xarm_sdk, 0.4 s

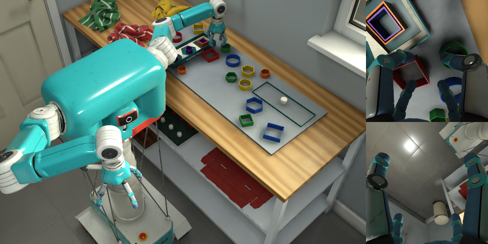R 431 -241 387, 0 0 -100, 0 100 0, 126, tips 0 -73 123, 72 0 123, 0 72 123, -72 0 123. L -138 752 77, 1 1 -100, -16 99 1, 54, tips 0 34 123, 34 0 123, 0 -33 123, -34 0 123. Base. Camera 1083 -558 1459, -50 44 -75, 67 74 -2
right.set_servo_cartesian([430.6, -241.2, 387.5, 179.9, 0.2, -180.0])
right.set_gripper_position(850)
right.move_thumb(0.0, -72.6, 123.2)
right.move_index(72.4, 0.0, 123.3)
right.move_middle(0.0, 72.4, 123.3)
right.move_ring(-72.4, 0.0, 123.3)
left.set_servo_cartesian([-138.5, 752.0, 77.1, 179.5, 0.6, -170.5])
left.set_gripper_position(362)
left.move_thumb(0.0, 33.8, 122.7)
left.move_index(34.0, 0.0, 123.1)
left.move_middle(0.0, -33.3, 122.7)
left.move_ring(-33.7, 0.0, 122.6)
base.move(0.0, 0.0, 0.0)

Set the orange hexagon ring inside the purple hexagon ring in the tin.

right.set_servo_cartesian([430.7, -241.1, 387.4, 179.9, 0.2, -180.0])
right.move_thumb(0.0, -72.5, 123.2)
left.set_servo_cartesian([-41.8, 764.9, 76.1, 179.8, 0.5, -159.8])
left.set_gripper_position(363)
left.move_thumb(0.0, 33.9, 122.7)
left.move_index(34.1, 0.0, 123.0)
left.move_middle(0.0, -33.5, 122.7)
left.move_ring(-33.8, 0.0, 122.6)
